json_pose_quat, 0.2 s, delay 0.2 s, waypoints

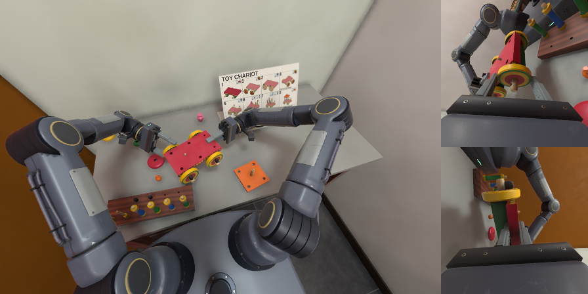R 425 -94 141, -35 94 0, -3 -1 100, 17. L 445 61 125, -65 -71 -28, -14 47 -87, 72. Base. Camera 43 -22 669, 54 -17 -82, -29 -96 0
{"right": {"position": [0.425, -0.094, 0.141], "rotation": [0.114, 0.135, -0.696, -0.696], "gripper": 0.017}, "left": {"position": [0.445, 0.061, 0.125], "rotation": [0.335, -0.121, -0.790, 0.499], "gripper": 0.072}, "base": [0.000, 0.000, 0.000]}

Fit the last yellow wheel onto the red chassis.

{"right": {"position": [0.425, -0.094, 0.143], "rotation": [0.115, 0.134, -0.689, -0.703], "gripper": 0.007}, "left": {"position": [0.445, 0.061, 0.124], "rotation": [0.333, -0.124, -0.792, 0.496], "gripper": 0.085}, "base": [0.000, 0.000, -0.001]}
